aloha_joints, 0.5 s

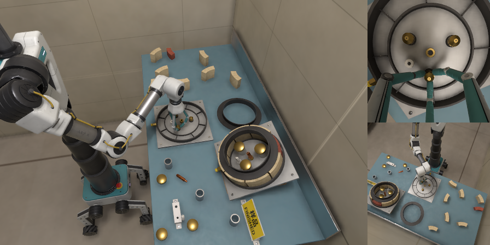R joints 28 0 -44 88 20 -108 105, 518 18 34, -1 0 -100, 52 -85 -1, 18, tips 0 -15 199, 16 6 200, -11 10 199. Torso joints 486. Base. Camera 448 -791 1086, 8 62 -78, 98 -18 -4
[0.491, -0.001, -0.761, 1.530, 0.350, -1.886, 1.834, 0.10, 0.000, -0.015, 0.199, 0.016, 0.006, 0.200, -0.011, 0.010, 0.199, 0.486, 0.000, 0.000, 0.000]

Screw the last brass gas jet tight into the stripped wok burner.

[0.495, 0.001, -0.763, 1.533, 0.356, -1.888, 1.819, 0.19, 0.000, -0.023, 0.199, 0.021, 0.011, 0.200, -0.019, 0.012, 0.199, 0.486, 0.000, 0.000, 0.000]
